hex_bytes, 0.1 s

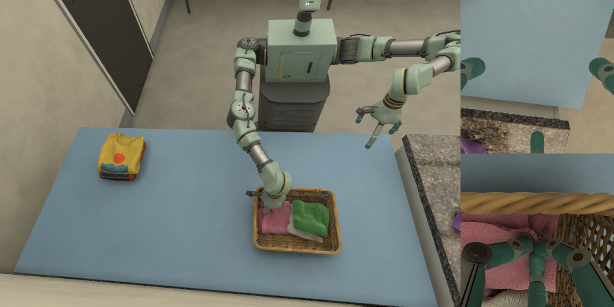R 98 992 315, -2 100 -1, 57 2 82, 2, tips 0 -14 145, 3 2 146, -8 4 144. L 479 791 522, -1 100 -7, -51 6 86, 120, tips 0 68 146, 59 -34 146, -59 -34 146. Base. Camera 1835, -6 87 49, 100 7 0

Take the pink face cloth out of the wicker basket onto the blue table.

7FB8037998217CE803BF3800800800800800800800800800800800800800800800278800800800800800800800800800800800800
